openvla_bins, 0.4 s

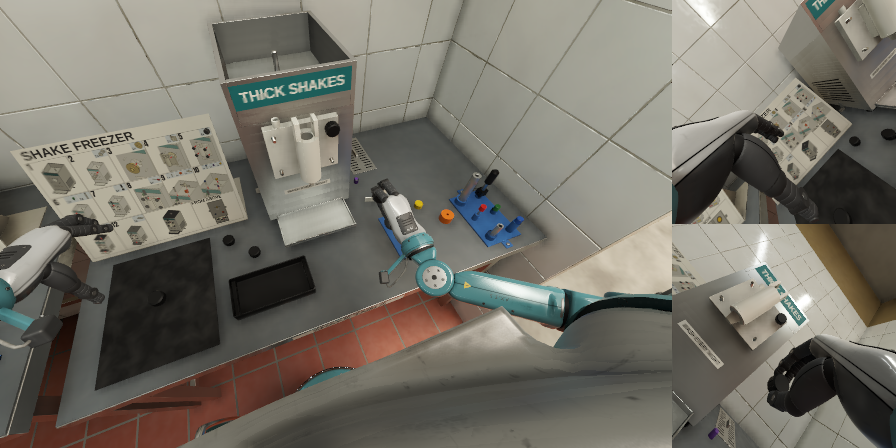R 105 -62 596, -21 -44 87, -27 -83 -49, 22, tips 15 29 124, 24 66 125, 6 66 125. L -393 62 414, -6 29 95, 18 94 -28, 96, tips 15 12 123, 21 -106 124, 4 -106 125. Base. Camera 1344, 0 -57 -82

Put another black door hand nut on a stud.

85 108 116 186 115 119 17 128 128 128 128 128 128 128 128 128 128 128 128 128 128 128 255 128 128 128 128 128 128 128 128 128 128 128 128
